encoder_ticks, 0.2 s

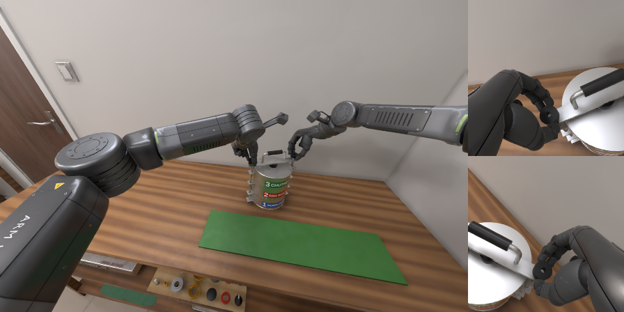R joints -51 142 42 73 135 -40 4, 628 -247 220, -6 23 -97, 97 24 -1, 24, tips 14 29 124, 24 67 125, 6 68 125, -10 40 65, -21 39 59. L joints 104 6 -88 76 64 -79 90, 590 -74 220, 5 -23 -97, -97 -24 1, 24, tips 16 -28 124, 23 -67 125, 6 -67 125, -10 -40 66, -21 -39 59. Torso joints 261. Base. Head -1 29. Camera 118 -3 550, 84 -1 -55, -1 -100 0
1473,3664,2528,2881,3588,1593,2096,24,14,29,124,24,67,125,6,68,125,-10,40,65,-21,39,59,3231,2119,1045,2907,2771,1144,3072,24,16,-28,124,23,-67,125,6,-67,125,-10,-40,66,-21,-39,59,261,0,0,2048,2042,2382

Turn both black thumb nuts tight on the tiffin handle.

1548,3714,2411,2954,3510,1683,2354,6,18,53,115,22,55,122,5,56,120,-10,40,63,-21,39,57,3209,2156,1073,2910,2808,1227,2896,6,18,-59,111,21,-52,120,5,-52,119,-10,-40,63,-21,-39,57,261,0,0,2048,2042,2382
